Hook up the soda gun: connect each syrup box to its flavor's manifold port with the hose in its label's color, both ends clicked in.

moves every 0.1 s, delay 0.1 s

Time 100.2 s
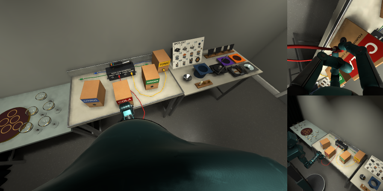C559 R467692330483580558477439576024t500530607i515509653m488507652e496646249

R496521507499497500500
R496513509
R496506510500499500500
R497502509
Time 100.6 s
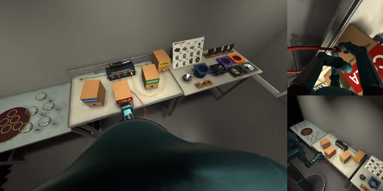C559 R465701334480580556473440576024t500530607i515509653m488507652e495646252

R497499509
R498499508
R498500508
R497500508
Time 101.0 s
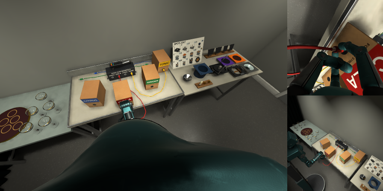C559 R464701337480580556473441576024t500530607i515509653m489507652e494646255

hold
R498499506
hold
hold
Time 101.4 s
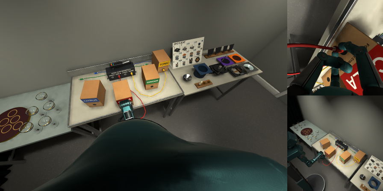C559 R464701338480581556473441576024t500530607i516509653m489506651e493646257

R499499504500499500500
R500499503499497499500
R501500501499497499500
R501500500499497500500
